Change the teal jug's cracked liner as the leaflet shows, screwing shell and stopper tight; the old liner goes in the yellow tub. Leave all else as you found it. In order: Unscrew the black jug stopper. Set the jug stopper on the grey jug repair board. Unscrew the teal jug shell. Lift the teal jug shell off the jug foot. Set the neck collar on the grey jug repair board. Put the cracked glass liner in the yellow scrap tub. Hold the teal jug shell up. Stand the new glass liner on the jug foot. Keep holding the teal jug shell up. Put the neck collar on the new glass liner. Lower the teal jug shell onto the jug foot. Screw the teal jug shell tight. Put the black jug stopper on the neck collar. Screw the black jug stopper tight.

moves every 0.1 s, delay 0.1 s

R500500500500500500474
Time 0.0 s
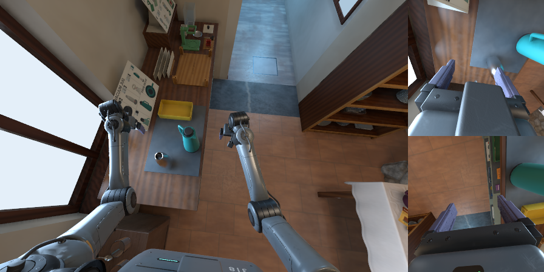C569 R534696322500600500401500512094e549644233 L403687331500600500599500488094e422645244

R504498501500506500500 L507500503500502500500
R511495503500516500500 L518500509500505500500
R517493505500529500500 L530500515500510500500
R517493505500541500500 L539500519500515500500
R516494505500547500500 L545500521500519500500
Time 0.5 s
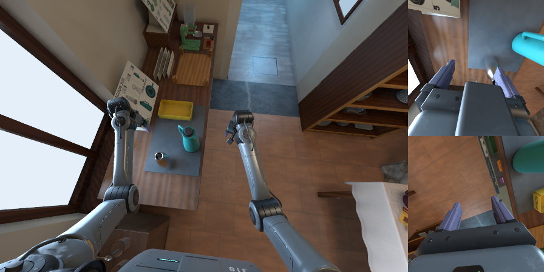C569 R539694323500600500407500536068e550643234 L411687334500600500598500480094e425644246

R516493505500548500500 L546500522500520500500
R515493505500549500500 L546500523500516500500
R515494505500549500500 L546499523500509500500
R516493505500548499500 L546499522501504499500
R516493504500548499500 L545500521
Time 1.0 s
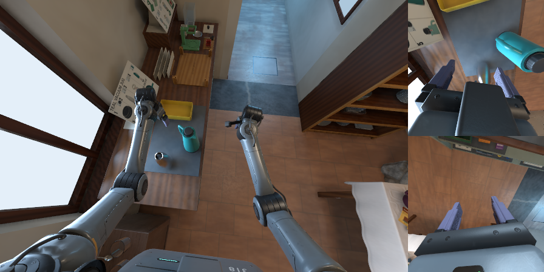C569 R547691326499600500474500597068e554641238 L436687347499600499588500452094e433639257

R516493504500549500500 L538500518
R516494505500549500500 L528499514500500500500
R515494505500548500500 L517499508
R515493504500547500500 L506500503
R515493504500539500500 L501501500
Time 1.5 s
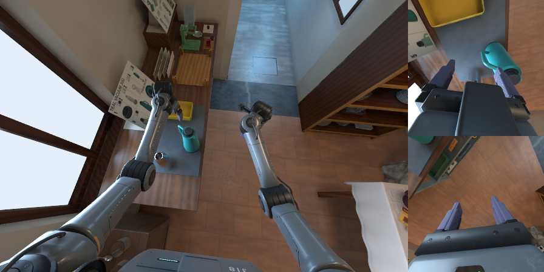C569 R556687328500600500563500578068e558638244 L455687355500600500587500451094e441632266

R515494505500527500500
R510496503499515500500
R504498501
hold
R500500500
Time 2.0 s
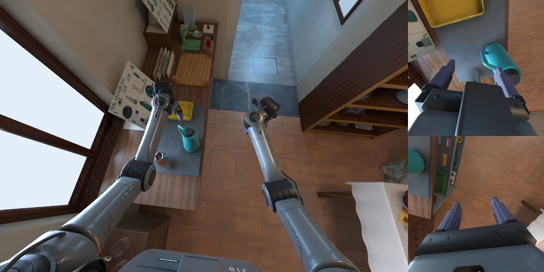C569 R562684330500600500591500542068e561635248 L455687355500600500587500451094e441632266

hold
B500503500
B499511502
B497523504
B495534505
B494544506
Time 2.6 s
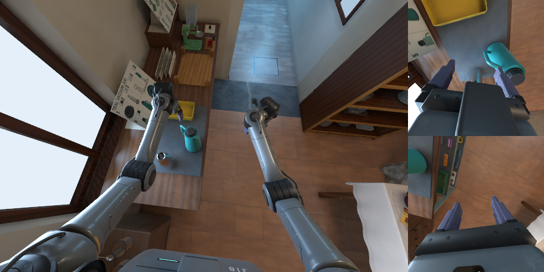C569 R559679332500600500590500544068e558630250 L451683355500600500588500452094e438628265

B494552507
B493557509
B492561509
B492563509
B492563509
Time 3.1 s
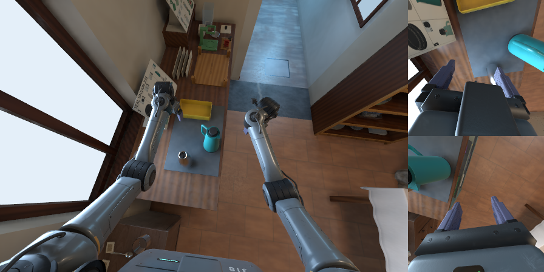C569 R556687329500600500590500544068e556638247 L448691352500600500588500452094e436636262

B492560509
B493556509
B494550508
B495542506
B496533505
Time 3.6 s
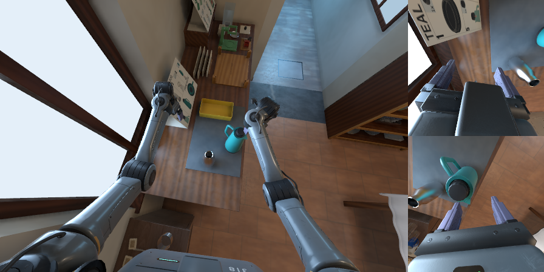C568 R564683331500600500590500544068e564634249 L456686354500600500588500452094e444631264

B497522503
B498511502
hold
hold
hold
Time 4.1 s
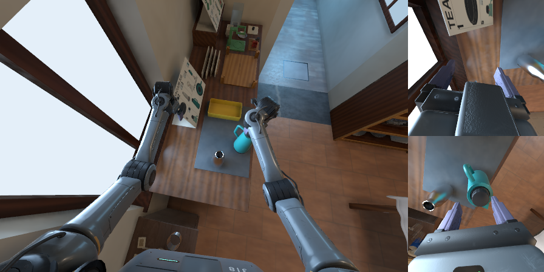C569 R566684331500600500590500543068e566634249 L458687354500600500587500452094e446632265

hold
R500501500
R504507500
R507514500
R505518500
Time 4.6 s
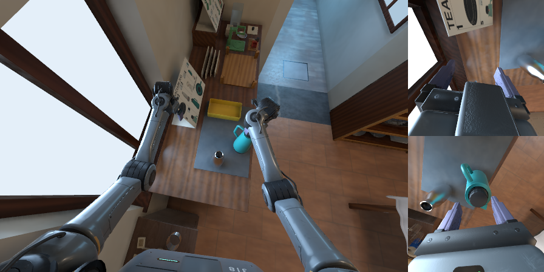C569 R565688330500600500590500544068e564637248 L456689353500600500588500452094e444635263

R502520500500500500460
R501519500501500500460
R501516500501500500460
R500509499
R499502500500500500460
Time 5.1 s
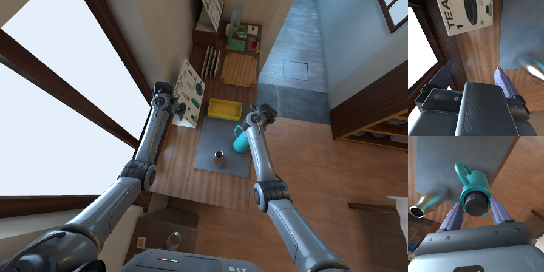C569 R566698330499600500590501544055e557637248 L456689353500600500588500452094e444635263

R500500500500500500460
R500500500500500500490
R500500500500500499490
R500500500500500499490
R500500500
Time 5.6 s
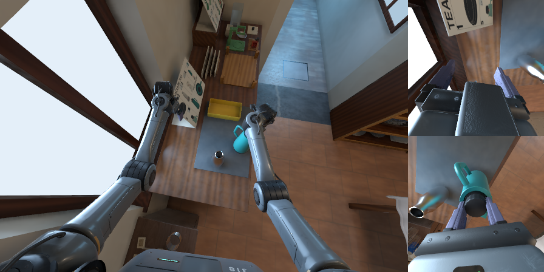C569 R566698330500600500590500544045e556637248 L456689353500600500588500452094e444635263

hold
hold
R500500500500500500500
R500501500
R500503499
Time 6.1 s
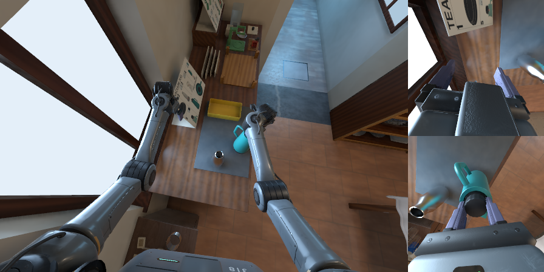C569 R566698330500600500590500544045e556637248 L456689353500600500588500452094e444635263

R500505498500498500500 L500500500
R500506497500489499500
R499506497500479499500
R499506497500473499500
R500506497500470499500
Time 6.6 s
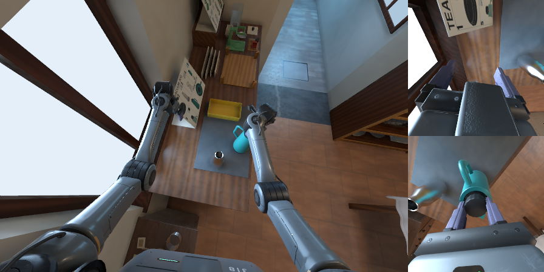C569 R568697332499600500580501560045e557637248 L458688355500600500587500451094e445633266

R500505497501466499500
R500505497501462499500
R500504498501456500500
R500504498501451500500
R499503498501449500500
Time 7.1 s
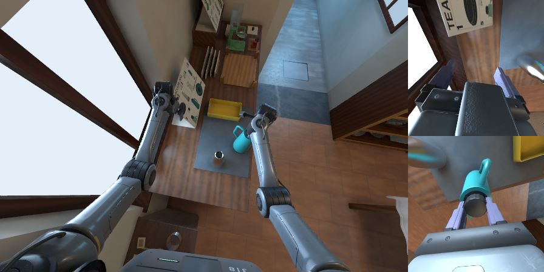C569 R566698330499600499527501596045e559641243 L456689353500600500588500452094e444635263

R500503499501447500500
R500503499501447500500
R500503499501447500500
R500503498501447500500
R500503498501447501500
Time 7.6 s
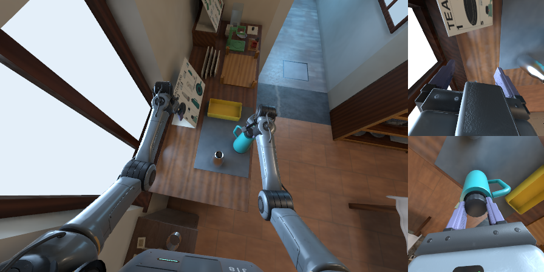C569 R566698330501600499434501575045e561642240 L456689353500600500588500452094e444635263

R500503498500447501500
R499503498500447501500
R500503498500447501500
R500503498500447501500
R500503498499447501500
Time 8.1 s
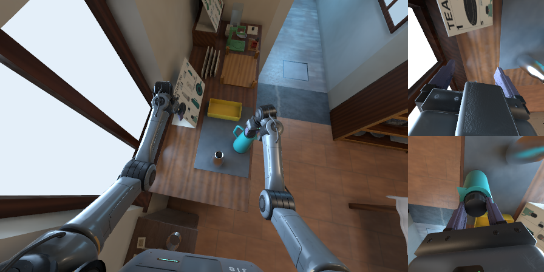C569 R566698330501600500401501484045e562642240 L456689353500600500588500452094e444635263

R500503498499447501500
R500503498499447501500
R500502498499447500500
R500502498499447500500
R500502498499447500500
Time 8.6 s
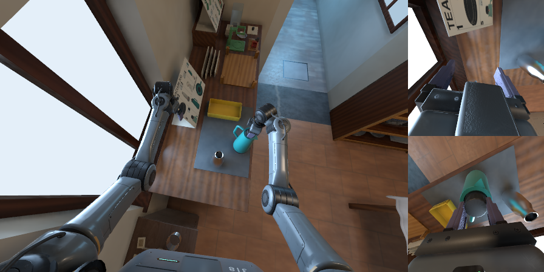C569 R566698330500600501471501404045e564640244 L456689353500600500588500452094e444635263

R500502498499447500500e512488515
R500502498499448500500
R500502498499454500500
R500502499499463500517e505496505
R500502499499479499500
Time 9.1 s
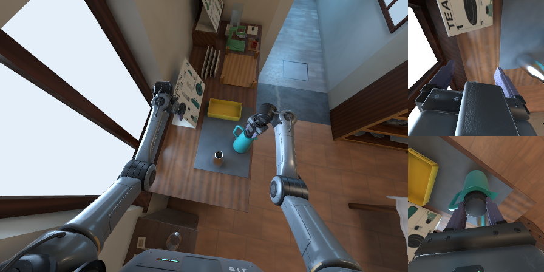C569 R566698330499600501559501419045e570634251 L456689353500600500588500452094e444635263

R500502498499493499500
hold
R500501499
R500499501500500500500
hold
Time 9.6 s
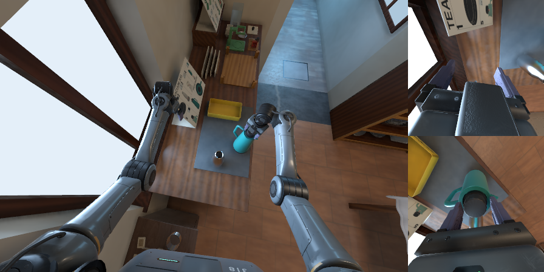C569 R566698330500600500569500427062e570634251 L456689353500600500588500452094e444635263

hold
R500499501500508500500
R499498501500518500500
R499499501500531500500
R500500500500543500500
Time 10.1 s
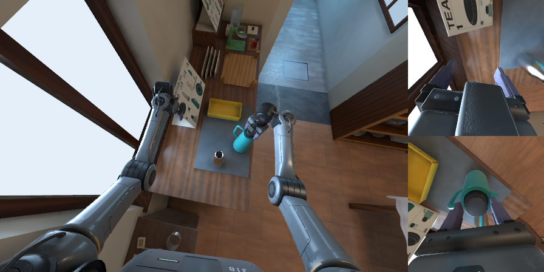C569 R566697331500600500553500415062e569635250 L456689353500600500588500452094e444635263

R501500499500549499500
R500500500500550499500
R500500500500550500500
R500500500500549500500
R500500500500549500500
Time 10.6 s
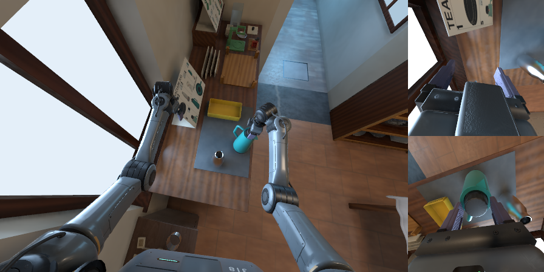C569 R566697330500600500471500404062e564639245 L456689353500600500588500452094e444635263

R500500500500549500500
R500500500500549499500
R500500500500550499500
R500501500500550500500
R500501500500549500500
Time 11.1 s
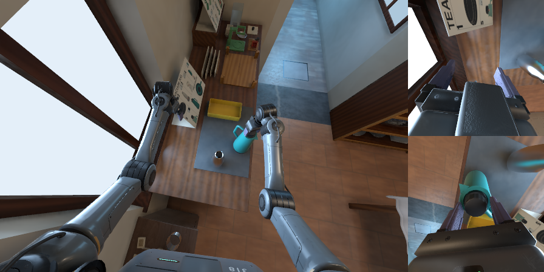C569 R566697330500600500402500479062e562642241 L456689353500600500588500452094e444635263

R500500500500549500500
R500499500500549500500
R500500500500549499500
R500500500500549499500
R500500500500550500500
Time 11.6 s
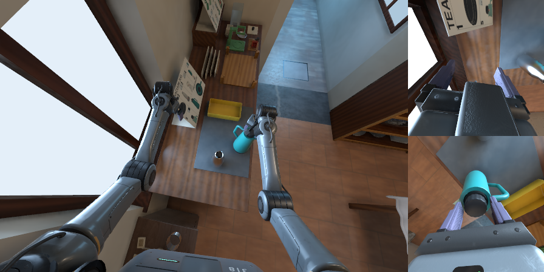C569 R566698330500600500426500568062e561642240 L456689353500600500588500452094e444635263

R500500500500550500500
R500500500500549500500
R500500500500549500500
R500500500500549500500
R500500500500549500460
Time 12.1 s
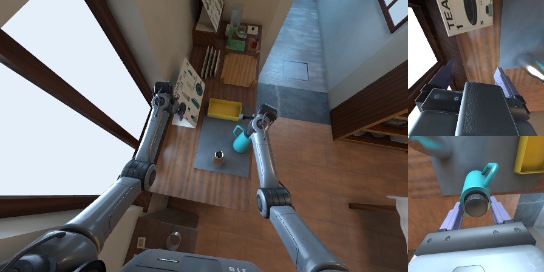C569 R566697330499600500514500599062e560641243 L456689353500600500588500452094e444635263

R499500501500549500460
R499500501499546499460
R500500500499528499460
R501500499500509500490
R500499500500501500490
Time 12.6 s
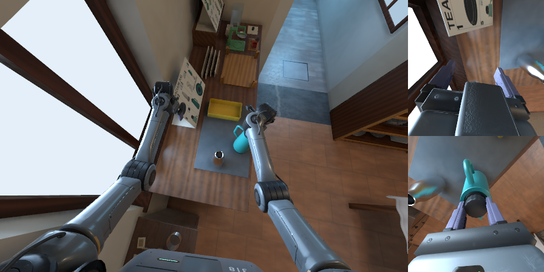C569 R566698330500600500577500564045e557638248 L456689353500600500588500452094e444635263

R500499500500499500490
R500499500500499500490
hold
hold
hold
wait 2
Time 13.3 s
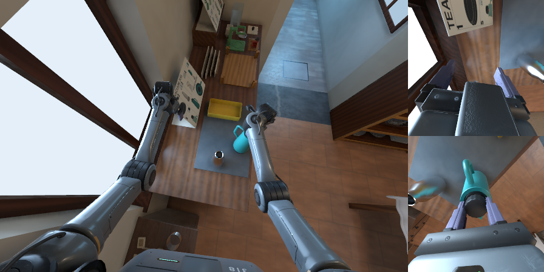C569 R566698330500600500576500564045e557638247 L456689353500600500588500452094e444635263

hold
R501499501
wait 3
R501500499500498500500
R500501499500494500500
R500502499500483499500
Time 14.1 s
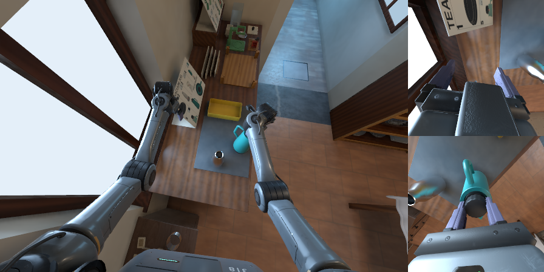C569 R566698330499600500576500565045e557638247 L456689353500600500588500452094e444635263

R501502499500471499500
R501501499500460500500
R501501499500452500500
R501501499500449500500
R501501500501449500500
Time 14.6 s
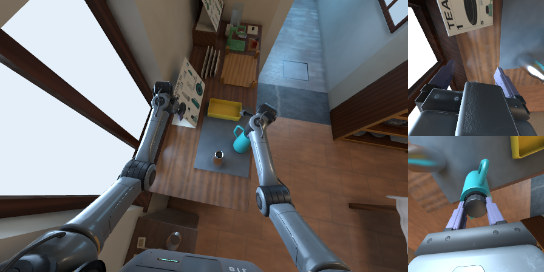C569 R566698330500600500534500594045e559640244 L456689353500600500588500452094e444635263

R501501500501449500500
R501501500501448500500
R501501500501448500500
R501501500501448500500
R500501501501448500500
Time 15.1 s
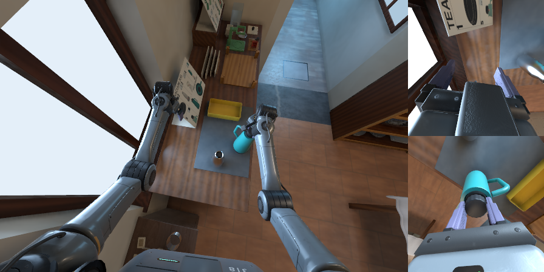C569 R566697330500600500433500574045e561642240 L456689353500600500588500452094e444635263

R500501501501449500500
R500501501501448500500
R500501500500448501500
R500501500500448501500
R499501500500448500500
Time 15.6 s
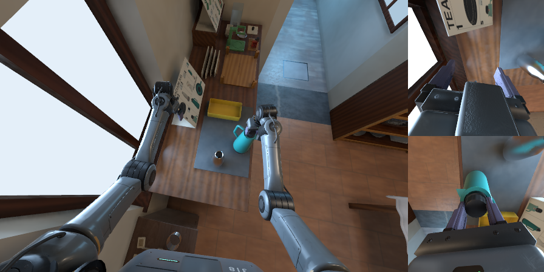C569 R566697330500600500401500485045e562642240 L456689353500600500588500452094e444635263

R499501500500449500500
R500501500500449501500
R500501500500449501500
R499501500500449500500
R499501500500449500500
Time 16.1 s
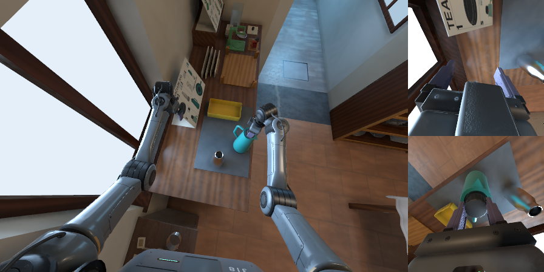C569 R566697330500600500459500409045e563641243 L456689353500600500588500452094e444635263

R499501500500449500500
R499501500500449500500
R499501500500451500500
R499501499500456500500
R499502499500464500500
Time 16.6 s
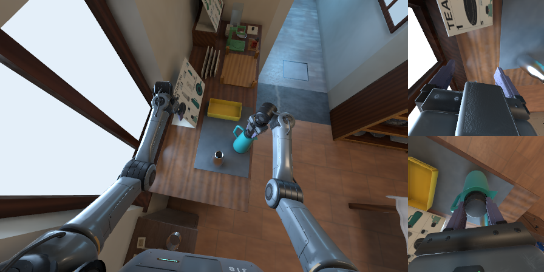C569 R566697330500600500553500415045e567636249 L456689353500600500588500452094e444635263

R500502499499480500500e503497503
hold
R499501499500500500500
hold
hold
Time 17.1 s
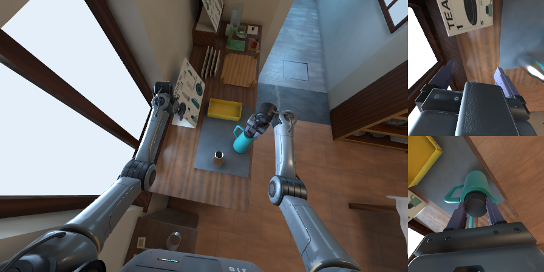C569 R566697330500600500579500438045e569635251 L456689353500600500588500452094e444635263

R499495500
R499487500e486503499
R500481501e479504498
R500481500e480502499
R501488500e489501500
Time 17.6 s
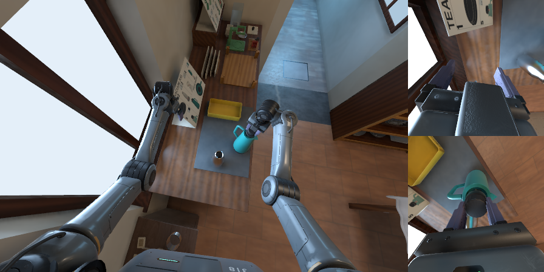C569 R566691330500600500578500438045e564635250 L456689353500600500588500452094e444635263

hold
hold
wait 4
R500501500
hold
hold
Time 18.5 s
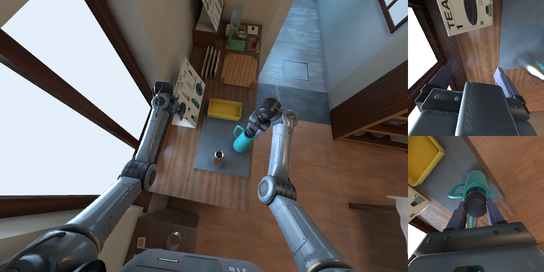C569 R566689330500600500578500438045e561636250 L456689353500600500588500452094e444635263

hold
R488498496500503500500
R475497490500508500500
R466498483500521500500
R465500477500534500500
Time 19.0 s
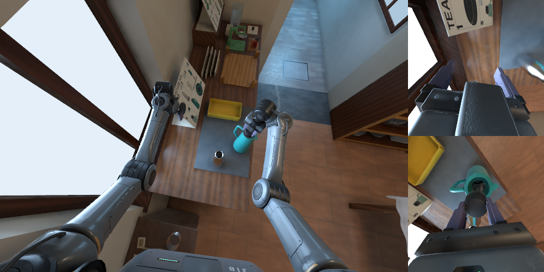C569 R559688327500600500571500430045e556637248 L456689353500600500588500452094e444635263

R469506470500542500500
R477513465499547500500
R490522463499549501500e503520453
R502529466500549501500e514518453
R511534470500548500500e519513461
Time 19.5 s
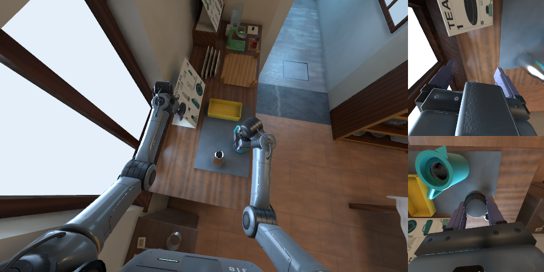C569 R547694311500600499502499400045e548648226 L456689353500600500588500452094e444635263

R514536476500548500500
R516538480500549500500
R517540482500550500500
R516542486500549500500
R514543489500549500500
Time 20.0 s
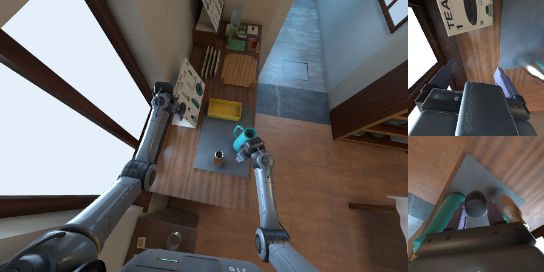C569 R555715298499600499420499440045e558652209 L456689353500600500588500452094e444635263

R512544492501549499500
R510545493500548499500
R507544495500540500500
R504541498501531500500
R502533499501518500500
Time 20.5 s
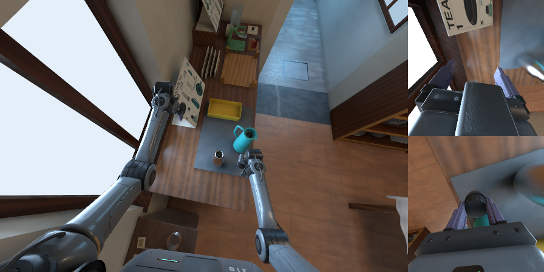C569 R561742293499600500405500531045e558653209 L456689353500600500588500452094e444635263

R501525499500507500500
R500519501
R499515501500500500515
R499507500
hold
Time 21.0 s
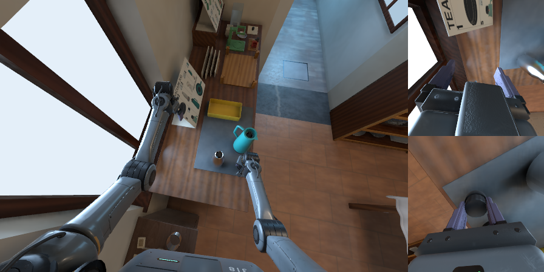C569 R562754293500600500409500542045e557651216 L456689353500600500588500452094e444635263

R500500500
hold
hold
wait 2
R500487501
R500473501500500500534
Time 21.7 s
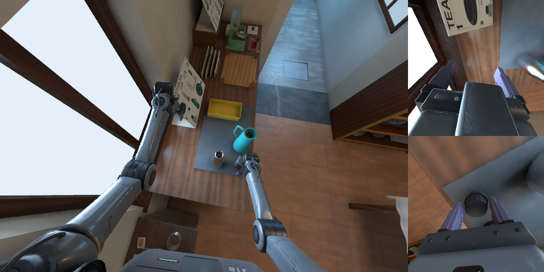C569 R562754293500600500409500542060e557651216 L456689353500600500588500452094e444635263

R500463500
R500455500
R500451501
R501450502
R501449503
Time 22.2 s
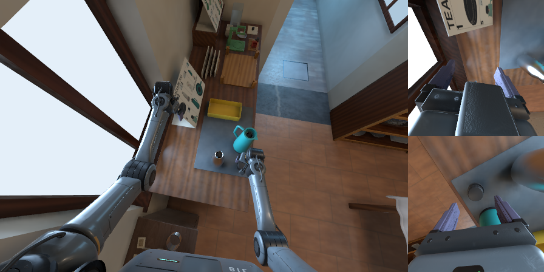C569 R562733293500600500409500542089e557653206 L456689353500600500588500452094e444635263

R501449505
R501451506499503500500
R501453508499508500500
R501458509500522500500
R501463510500537500500
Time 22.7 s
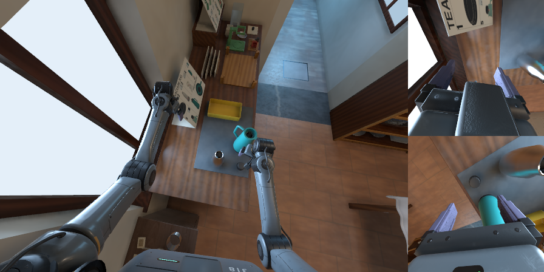C569 R562705296500600500412500547094e560653206 L456689353500600500588500452094e444635263

R501468510499545500500
R502469513499547500500
R502471516500548500500
R502474519500548500500
R503480523500548500500
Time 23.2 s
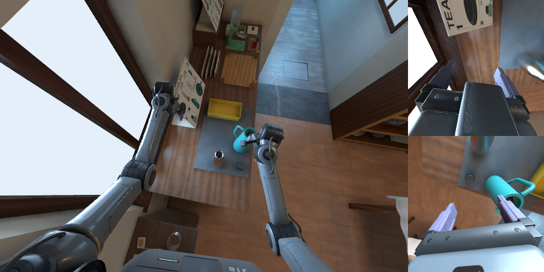C569 R563687303500600500475500597094e569651217 L456689353500600500588500452094e444635263

R504485527500548500500
R504494529500548501500
R504503530500548501500
R503512528500548500500
R503517526500547499500
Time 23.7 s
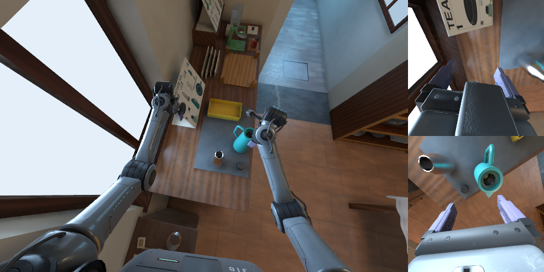C569 R565681318499600500564501577094e572644234 L456689353500600500588500452094e444635263

R503521522500545500500
R502524519500540500500
R501524513500527499500
R501520508501514499500
R501512503
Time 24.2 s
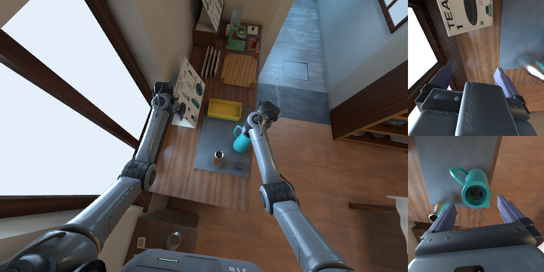C569 R566693329499600499599501511094e561638247 L456689353500600500588500452094e444635263

R500504501
R500501500500500500500
hold
R500501500
R500510500
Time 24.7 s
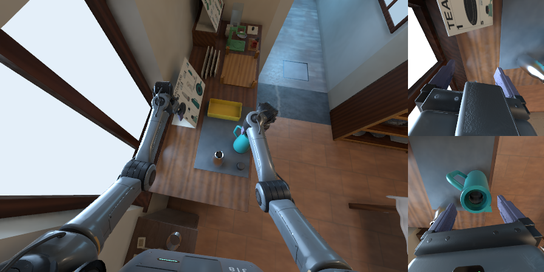C569 R566696330500600500600500506094e558637248 L456689353500600500588500452094e444635263

R500520499
R499526499
R500529500
R500532500
R500533500
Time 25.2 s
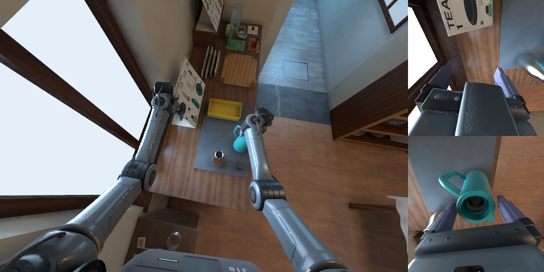C569 R566707330499600500600501506094e552637249 L456689353500600500588500452094e444635263

R499528500
R499520500
R501514500
R501511499
hold
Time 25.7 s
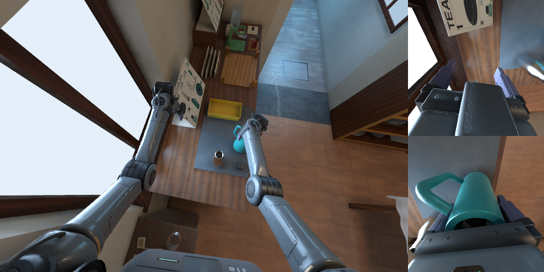C569 R566721330499600500600501507094e550634251 L456689353500600500588500452094e444635263

hold
R499503499500500500460e502503497
R499505498500500500460
R499506496500500500460
R499508496500500500460
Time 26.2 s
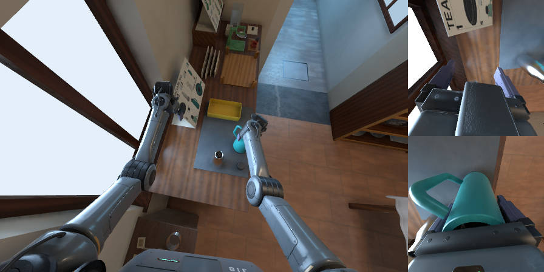C569 R566722330500600500600500506093e550635251 L456690353500600500588500452094e444635263

R499509495500500500490
R499511494499500500490
R499512494499500500490
R499513493499498500500
R499514493500489500500
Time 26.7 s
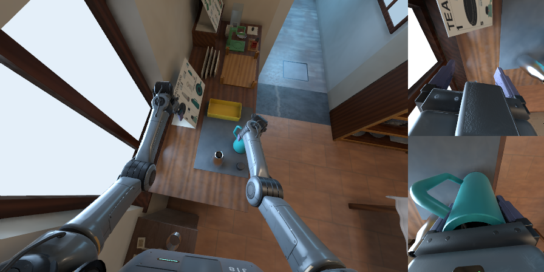C569 R567720331500600500600500505090e550634252 L458688356500600500587500451094e445633266

R499514493500479500500
R499514493499473500500
R499514493499470500500
R499513493499466500500
R499513493499462499500
